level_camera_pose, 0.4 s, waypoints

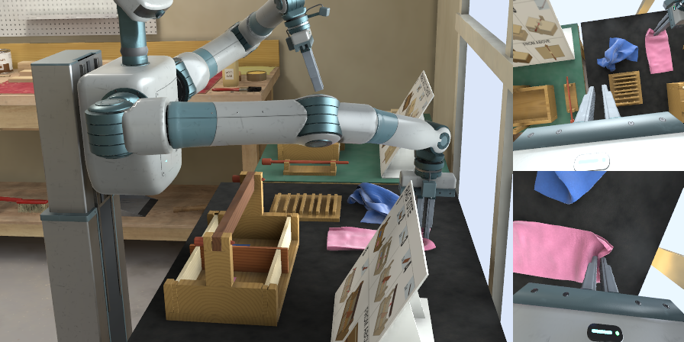R 386 725 1643, -5 100 0, 99 5 -11, 8. L 164 415 2038, 30 95 -5, -12 -1 -99, 18. Base. Camera 1559, -1 31 95, 100 3 0
R597681661495600500599505489008 L541604760530595495488499401018 B500500500

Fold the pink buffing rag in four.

R594678661496600500599504489004
